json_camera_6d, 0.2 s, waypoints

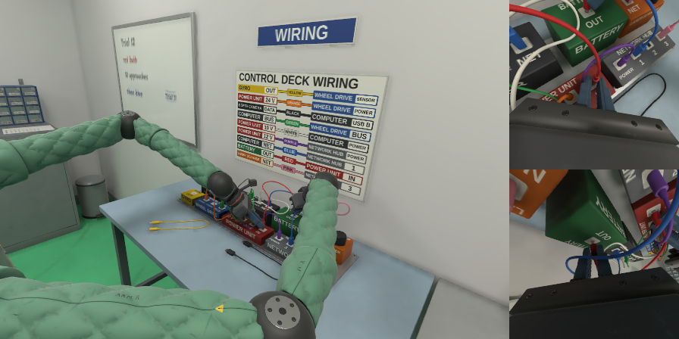R 155 151 996, -27 49 83, -93 9 -36, 12. L 22 196 978, 67 69 27, 2 34 -94, 11. Base. Camera 587, 4 -94 -34
{"right": {"position": [0.155, 0.151, 0.996], "rotation": [0.254, 0.869, -0.425, -0.928, 0.095, -0.361], "gripper": 0.012}, "left": {"position": [0.022, 0.196, 0.978], "rotation": [0.744, -0.633, -0.213, 0.023, 0.343, -0.939], "gripper": 0.011}, "base": [0.000, 0.000, 0.000]}

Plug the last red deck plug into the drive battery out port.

{"right": {"position": [0.153, 0.163, 1.000], "rotation": [0.254, 0.864, -0.435, -0.928, 0.090, -0.362], "gripper": 0.000}, "left": {"position": [0.021, 0.207, 0.982], "rotation": [0.746, -0.631, -0.212, 0.022, 0.342, -0.940], "gripper": 0.000}, "base": [0.000, 0.000, 0.000]}
